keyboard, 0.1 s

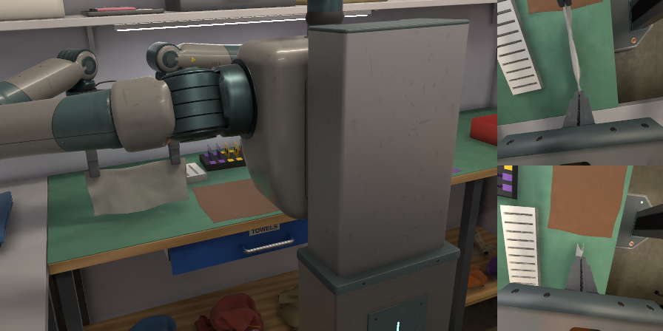R -206 390 1141, 1 100 0, 35 0 -94, 2. L -394 390 1071, 0 100 0, 35 0 -94, 2. Base. Camera 534, -1 34 94, 100 4 0

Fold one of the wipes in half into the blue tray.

R> r1 x1 L> r2 x1
